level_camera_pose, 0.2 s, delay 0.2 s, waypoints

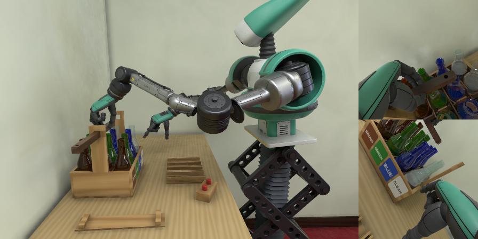R -115 324 1093, -28 95 12, -87 -20 -45, 72, tips 15 -12 123, 15 105 124, 6 44 75, -10 40 66, -22 39 60. L -279 210 866, 1 98 21, 100 0 -1, 15, tips 15 -33 124, 23 -63 125, 6 -63 124, -10 -40 64, -21 -39 57. Base. Camera 1238, 0 21 98, 100 1 0
R471581523472595512413480455072t500500500i500500500m500500500r500500500l500500500 L430553466501598521600500499015t500500500i500500500m500500500r500500500l500500500 B500500500

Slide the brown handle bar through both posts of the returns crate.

R471581523472595512413480455071t500500499r500500498 L430553476501598521600500499000t502480493i498512496m500509497r500500495l500500497
